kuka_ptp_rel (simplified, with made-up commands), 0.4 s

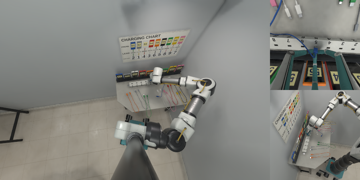R joints 96 32 -123 110 67 -52 4, 592 -64 60, 25 11 -96, 9 99 14, 6, tips 0 -11 198, 7 11 198, -4 2 196. Torso joints 450. Base. Camera 33 4 1100, 35 8 -93, 20 -98 0

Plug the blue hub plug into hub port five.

PTP_REL {A1 -0.15, A2 0.24, A3 -0.08, A4 0.09, A5 0.16, A6 0.56, A7 -2.01}
GRIP(0.5)
